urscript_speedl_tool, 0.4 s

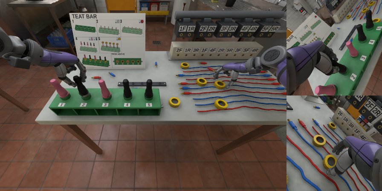R 421 409 443, 0 100 0, -37 0 93, 59, tips 14 9 125, 24 84 126, 6 84 125, -10 40 66. L -245 284 310, 0 100 0, -51 0 -86, 18, tips 15 -31 124, 24 -63 125, 6 -65 125, -10 -40 64. Base. Head 0 50. Camera 1243, 0 77 64, 100 0 0

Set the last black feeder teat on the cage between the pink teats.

speedl(in_tool([0.001, -0.001, 0.030, 0.00, 0.00, 0.00]), a=5) # right
rq_move(98) # right
set_thumb([0.000, 0.000, 0.000]) # right
set_index([0.000, 0.000, 0.000]) # right
set_middle([0.000, 0.000, 0.000]) # right
set_ring([0.000, 0.000, 0.000]) # right
speedl(in_tool([0.000, 0.001, 0.029, 0.00, 0.00, 0.00]), a=5) # left
rq_move(213) # left
set_thumb([0.000, 0.000, 0.000]) # left
set_index([0.000, 0.000, 0.000]) # left
set_middle([0.000, 0.000, 0.000]) # left
set_ring([0.000, 0.000, 0.000]) # left
set_base([0.000, 0.000, 0.000])
set_head([0.00, 0.00])
